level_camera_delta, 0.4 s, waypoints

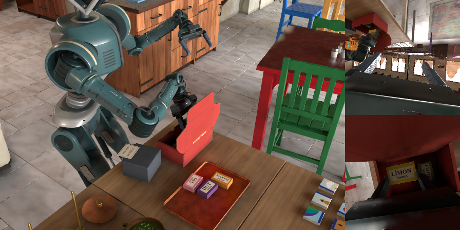R 76 850 1181, 33 91 -25, -60 0 -80, 69. L 127 657 1553, 43 47 -77, 90 -13 42, 110. Base. Camera 942, 0 56 83, 100 0 0

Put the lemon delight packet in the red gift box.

R506547495500500500498 L500500500
